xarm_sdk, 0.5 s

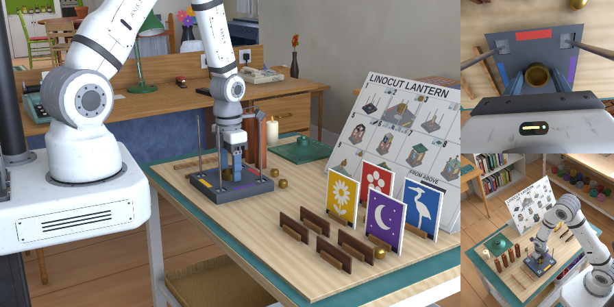R 429 131 871, 0 0 -100, 10 -99 0, 60. Base. Camera -30 -1060 1368, 34 88 -33, 93 -37 -3
arm.set_servo_cartesian([428.8, 131.1, 870.6, 179.9, 0.1, 5.9])
arm.set_gripper_position(465)
base.move(0.0, 0.0, 0.0)

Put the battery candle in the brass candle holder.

arm.set_servo_cartesian([428.7, 130.7, 982.4, 179.9, 0.1, 5.9])
